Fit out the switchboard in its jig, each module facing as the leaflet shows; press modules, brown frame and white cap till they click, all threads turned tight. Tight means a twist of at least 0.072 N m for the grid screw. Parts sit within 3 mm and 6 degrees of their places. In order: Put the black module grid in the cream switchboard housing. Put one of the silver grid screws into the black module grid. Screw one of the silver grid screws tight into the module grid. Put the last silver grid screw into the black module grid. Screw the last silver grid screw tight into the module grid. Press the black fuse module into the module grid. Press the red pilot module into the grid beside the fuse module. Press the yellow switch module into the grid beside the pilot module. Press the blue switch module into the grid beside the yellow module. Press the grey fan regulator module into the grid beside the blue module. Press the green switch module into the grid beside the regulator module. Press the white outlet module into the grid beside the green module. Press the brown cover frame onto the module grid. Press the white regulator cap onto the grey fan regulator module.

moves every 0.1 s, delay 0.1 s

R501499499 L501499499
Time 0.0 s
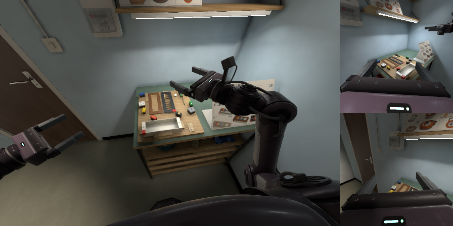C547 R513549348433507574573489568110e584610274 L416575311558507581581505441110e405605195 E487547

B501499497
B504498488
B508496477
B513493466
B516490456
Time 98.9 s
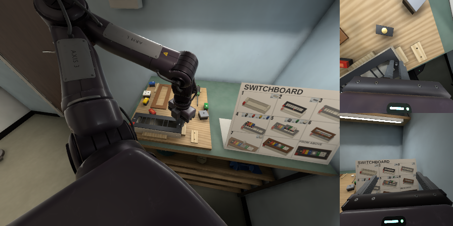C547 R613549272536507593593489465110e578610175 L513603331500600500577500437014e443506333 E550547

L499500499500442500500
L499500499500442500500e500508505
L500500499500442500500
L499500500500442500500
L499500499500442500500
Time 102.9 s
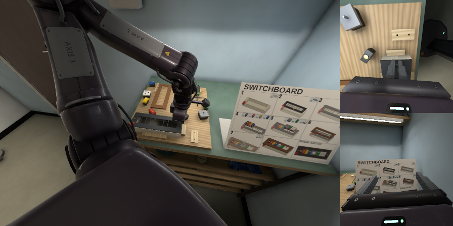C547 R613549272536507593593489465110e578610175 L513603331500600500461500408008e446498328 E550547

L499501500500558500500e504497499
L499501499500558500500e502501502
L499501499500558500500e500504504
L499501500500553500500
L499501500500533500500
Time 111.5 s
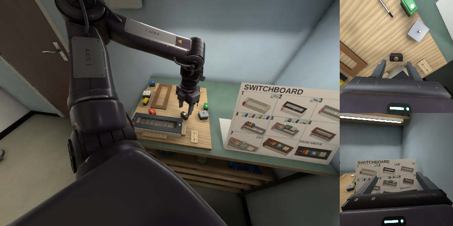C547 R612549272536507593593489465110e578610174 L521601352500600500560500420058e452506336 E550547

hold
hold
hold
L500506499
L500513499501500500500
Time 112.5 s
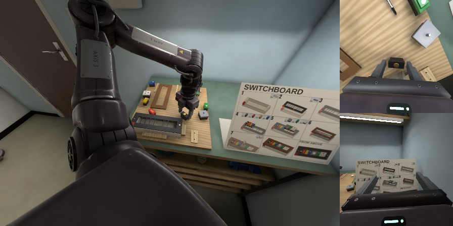C547 R612549272536507593593489465110e578610174 L521609352500600500564500423058e454509338 E550547

L499499498500500500460
L500499499500500500460
L500499499500500500460
hold
hold
L499499499500500499460
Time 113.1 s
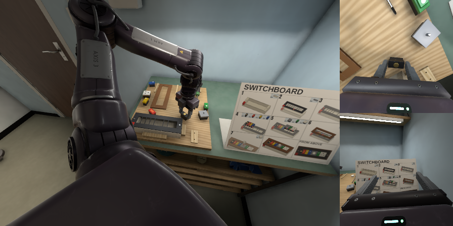C547 R612549272536507593593489465110e578610174 L521609352500600500564500423044e454509338 E550547

L499500499500500499490
L499500499500500500490
L499500499500500501490
hold
hold
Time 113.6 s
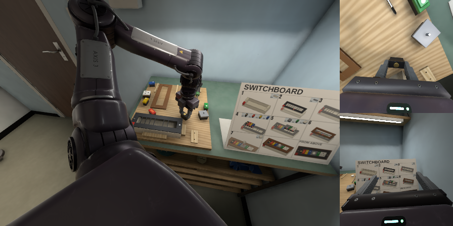C547 R612549272536507593593489465110e578610174 L521609352500600500564500423043e454509338 E550547

hold
hold
L500487500
L498473499501501499500
L491461497503504498500
L481459496505508497500
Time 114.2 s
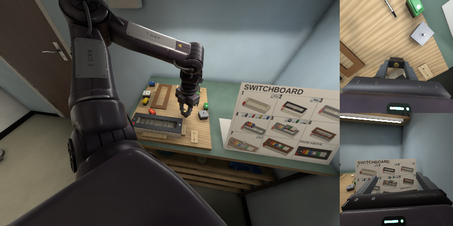C547 R612549272536507593593489465110e578610174 L520602352501600501563501422043e452507336 E550547

L476471496508510497500e466494481
L474488497511510498500e467501484
L475495497512510498500e465513489
L476496497512511497500e463520489
L472496496510512499500e465512480
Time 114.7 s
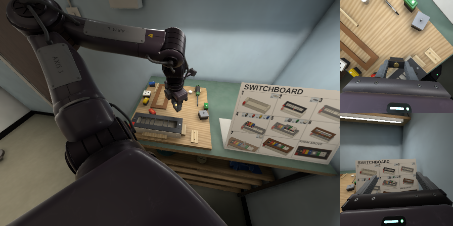C547 R613549272536507593593489465110e578610175 L508591351509598519547512413043e432508328 E550547

L463497492506515504500e470492465
L454497489502517508500e474479453
L447499486495520510500e477483452
L442502483487522511500e482489457
L444505483485522509500
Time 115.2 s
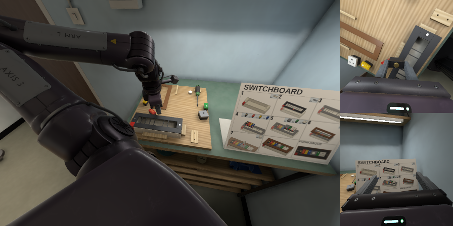C547 R613549272536507593593489465110e578610175 L484591346505598518514517402043e414506308 E550547

L451505486487520506500
L463504489492515503500e494499479
L474503493496510501500e491508488
L486502496498506501500e492508496
L495501498
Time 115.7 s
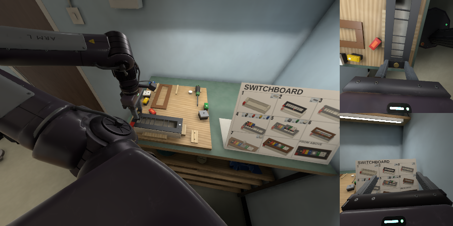C547 R613549272536507593593489465110e578610175 L463593340501600500484500401043e408506292 E550547

hold
hold
hold
hold
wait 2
L500505499
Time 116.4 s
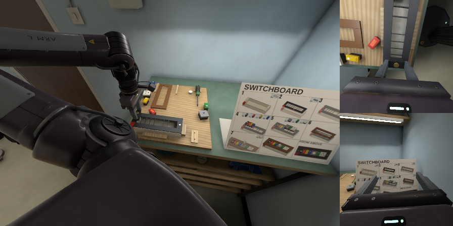C547 R613549272536507593593489465110e579610175 L463593340500600500484500401043e408506292 E550547

L499510499500501499500
L499510500
L500508500
L500509499501500500500
L499510498
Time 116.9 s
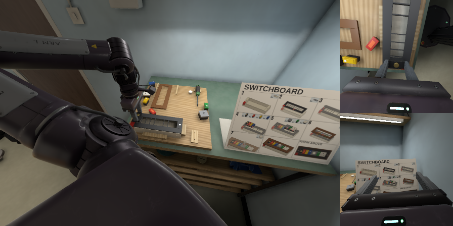C547 R613549272536507593593489465110e579610175 L463598340501600499483500402043e408507294 E550547

L499510499
L499512499
L499512499
L499513499
L499510499
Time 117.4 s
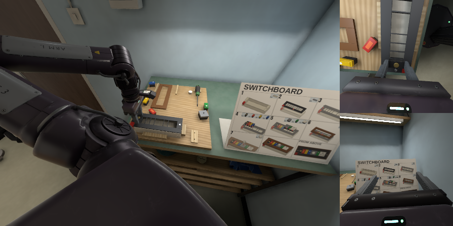C547 R613549272536507593593489465110e578610175 L463603340501600501483501402043e407508296 E550547

L499509499
L499504499
L499500499
L499497499
L499496499
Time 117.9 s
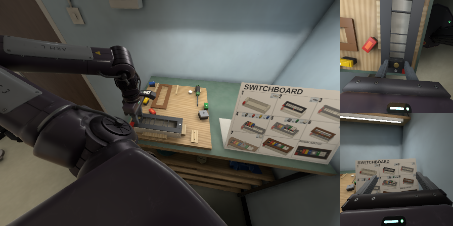C547 R613549272536507593593489465110e578610175 L463603340500600501483501402043e407508296 E550547

L500496499
L500497499500500500500
hold
hold
L499501499
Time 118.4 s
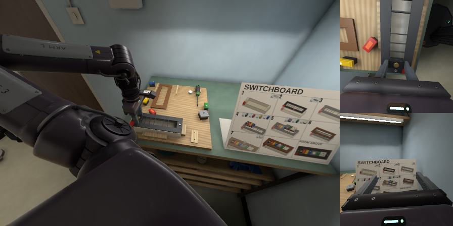C547 R613549272536507593593489465110e579610175 L463602340500600500483500402043e408508296 E550547

L499502498500500500512
L500501498
L500500499
hold
hold
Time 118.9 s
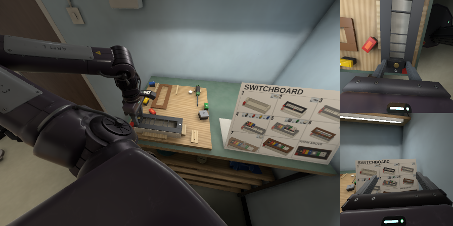C547 R613549272536507593593489465110e579610175 L463603340500600500483500402055e408508296 E550547

hold
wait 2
L500487500500498500500
L503476503500494500503
L510480512501481500500
L518490523500467500500e512499529
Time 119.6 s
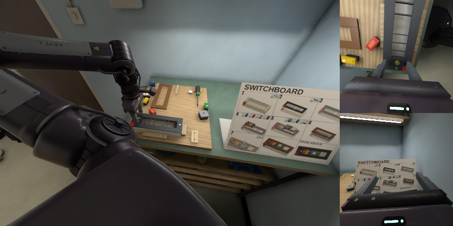C547 R613549272536507593593489465110e579610175 L463598341500600500487500401055e408507295 E550547

L522496529500459500500e521492534
L522499530500458500500e524490531
L519503524500464500500e518499529
L514507517500473500500e515501523
L507512510501484500500e512497513
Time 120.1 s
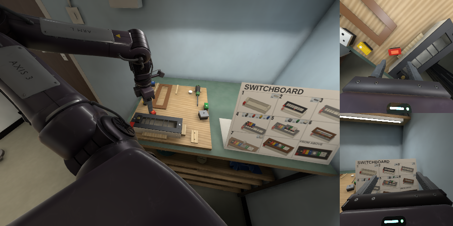C547 R613549272536507593593489465110e578610175 L474596355500600499554500416058e417505311 E550547

L503514503501493500500e507499508
L501509500
hold
hold
hold
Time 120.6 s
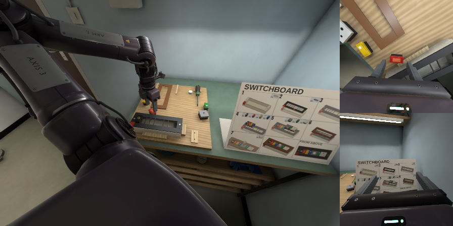C547 R613549272536507593593489465110e579610175 L476601358500600500566500425058e421505316 E550547

hold
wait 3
L500508498
L500517498500499499500
L499519498
L499515499
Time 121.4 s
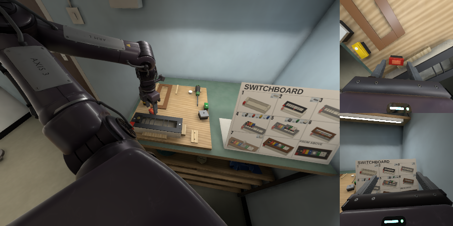C547 R613549272536507593593489465110e579610175 L477606358500600500567500425058e421506317 E550547

L499508499
L500501498
hold
L500499499501500500460
L500499499500500500460
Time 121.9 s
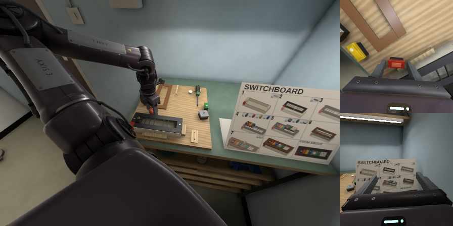C547 R613549272536507593593489465110e579610175 L476609358500600500566500425058e421508318 E550547

L500499499500500500460
hold
L499499498500500500460
L499499498500500500490
L500499499500500500490
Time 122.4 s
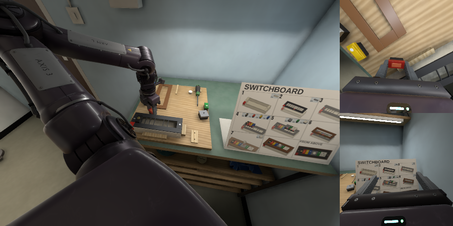C547 R613549272536507593593489465110e579610175 L477609358500600500567500425043e421508318 E550547

L500499499500500500490
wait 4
L500487499
L499473498501501500500
L498458495500505500500
L497451490500510500500
L492465480500523500500
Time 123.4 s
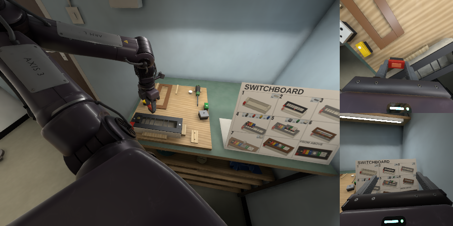C547 R613549272536507593593489465110e579610174 L476598358500600500564500423043e420504313 E550547

L488485471499537500500
L486496468499541500500e484503476
L486499470500539500500e483507478
L489501475500533500500e487506481
L492504481500524501500e489511492
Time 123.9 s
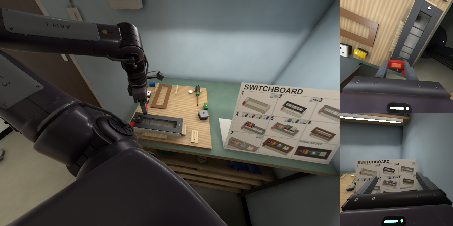C547 R613549272536507593593489465110e578610175 L470589344501600500507500400043e413501297 E550547

L496509489499513501500e492512502
L499511495499505500500e497507506
L499508498500502500500
hold
hold
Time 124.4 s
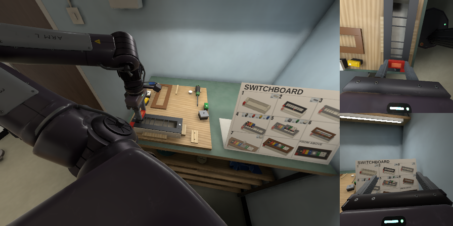C547 R613549272536507593593489465110e578610175 L468594339500600500482500402043e409505296 E550547

hold
hold
hold
hold
L500505500500499500500
L500510500
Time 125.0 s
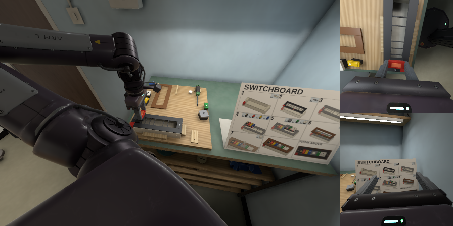C547 R613549272536507593593489465110e578610175 L468594339500600500483500402043e409505296 E550547

L500510499
L500509499
L500509499
L500510499
L500515499
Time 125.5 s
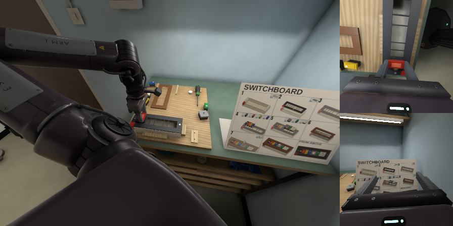C547 R613549272536507593593489465110e578610175 L468599339500600500483500401043e410506299 E550547

L499513500
L499512499
L499513499
L499510499
L499509499
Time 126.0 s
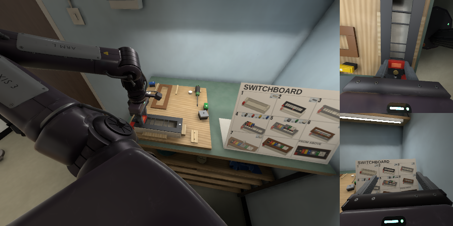C547 R613549272536507593593489465110e578610176 L468603340500600500483500401043e410508302 E550547

L499505499
L499500499
L499497499
L499496499
hold
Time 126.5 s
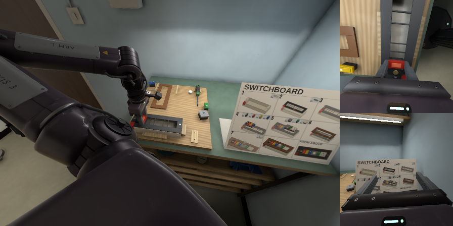C547 R613549272536507593593489465110e578610175 L468603339500600500483500401043e410507300 E550547

hold
L500497499
hold
hold
hold
L500501499
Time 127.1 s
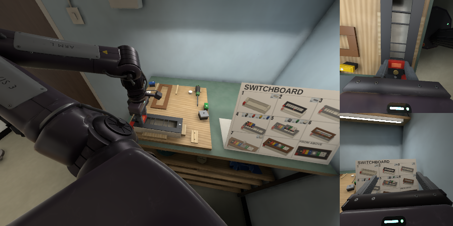C547 R613549272536507593593489465110e578610175 L468602339500600500483500401043e410507300 E550547

L500503499500500500512
hold
hold
hold
hold
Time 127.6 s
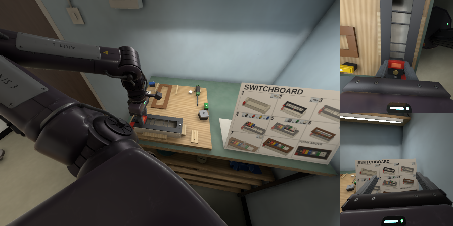C547 R613549272536507593593489465110e578610175 L468603339500600500483500401048e410507301 E550547

hold
L499500498
hold
hold
L499488500
L499476506502500500503
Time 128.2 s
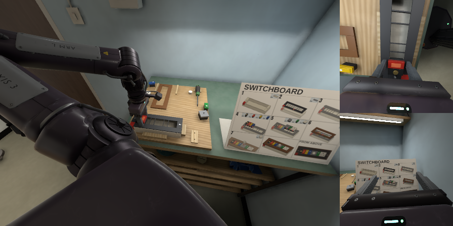C547 R613549272536507593593489465110e578610175 L468603339500600500483500401056e410507301 E550547

L497474527511502500500
L495479548519504501500
L494487558517504501500
L493495561509504501500
L493502556495504501500
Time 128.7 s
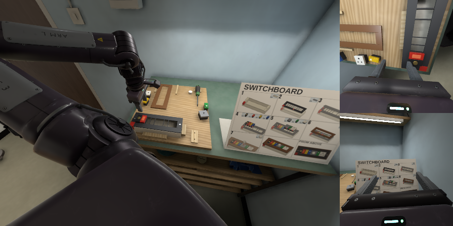C547 R613549272536507593593489465110e578610175 L467593358500598520479520404059e411505299 E550547

L494507549485504501500
L496513535485503500500e531501543
L497517522489502499500e526500530
L498516510495501499500
L499514502
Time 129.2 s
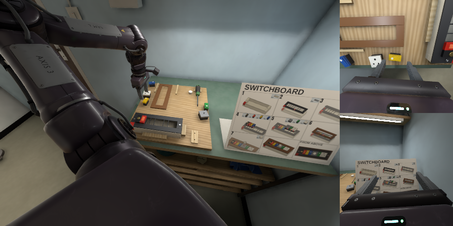C547 R613549272536507593593489465110e578610174 L464598380500600501473501404059e424506319 E550547

L499509499
hold
L500499499
hold
hold
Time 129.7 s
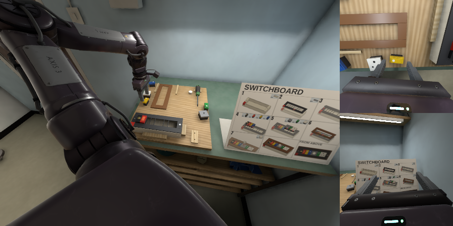C547 R613549272536507593593489465110e578610174 L464602382500600500472500404059e425508322 E550547

hold
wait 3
L500506498499501501500
L500514497
L500516498
L500513498
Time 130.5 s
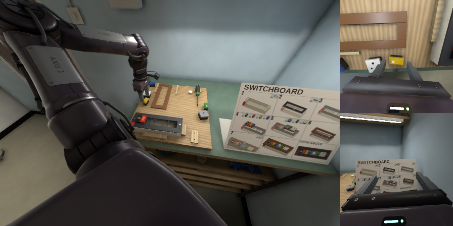C547 R613549272536507593593489465110e578610175 L464605382500600499472499404059e425509323 E550547

L500507498
hold
hold
L499499499500500500460
L499499499500500500460
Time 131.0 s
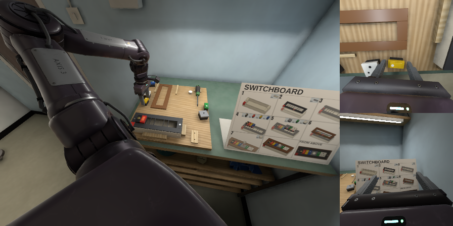C547 R613549272536507593593489465110e578610174 L464609382500600499472499404059e425511324 E550547

L500499498500500500460
hold
L500499499501500500460
L500499499501500500490
L499499499500500500490
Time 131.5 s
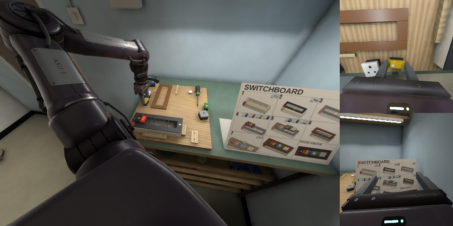C547 R613549272536507593593489465110e578610174 L464609382499600500472500404043e425511324 E550547

L499499499500500500490
hold
hold
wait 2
L500487498
L500474498
